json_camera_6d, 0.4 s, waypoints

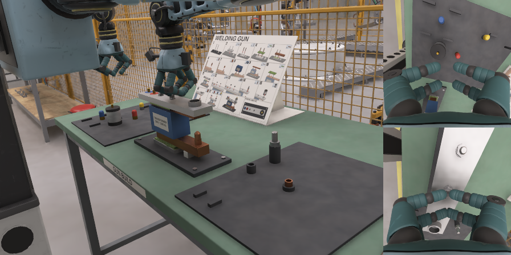R -38 -75 915, 9 94 33, 60 -32 73, 3, tips 19 -8 109, 19 11 109, -19 4 107, -19 -5 107. L -270 -177 1223, 9 94 34, 64 -31 70, 18, tips 19 17 109, 19 -17 109, -19 -16 109, -19 17 109. Base. Camera 381, -9 -94 -33
{"right": {"position": [-0.038, -0.075, 0.915], "rotation": [-0.796, -0.133, 0.591, 0.599, -0.318, 0.735], "gripper": 0.003, "thumb": [0.019, -0.008, 0.109], "index": [0.019, 0.011, 0.109], "middle": [-0.019, 0.004, 0.107], "ring": [-0.019, -0.005, 0.107]}, "left": {"position": [-0.270, -0.177, 1.223], "rotation": [-0.764, -0.153, 0.627, 0.639, -0.312, 0.703], "gripper": 0.018, "thumb": [0.019, 0.017, 0.109], "index": [0.019, -0.017, 0.109], "middle": [-0.019, -0.016, 0.109], "ring": [-0.019, 0.017, 0.109]}, "base": [0.000, 0.000, 0.000]}

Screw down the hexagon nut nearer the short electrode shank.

{"right": {"position": [-0.055, -0.070, 0.909], "rotation": [0.154, -0.341, 0.927, 0.984, -0.034, -0.176], "gripper": 0.000, "thumb": [0.019, 0.004, 0.099], "index": [0.019, -0.008, 0.092], "middle": [-0.019, -0.010, 0.093], "ring": [-0.019, 0.008, 0.094]}, "left": {"position": [-0.270, -0.177, 1.222], "rotation": [-0.762, -0.155, 0.629, 0.642, -0.315, 0.699], "gripper": 0.018, "thumb": [0.019, 0.017, 0.109], "index": [0.019, -0.017, 0.109], "middle": [-0.019, -0.016, 0.108], "ring": [-0.019, 0.016, 0.109]}, "base": [0.001, 0.000, 0.000]}
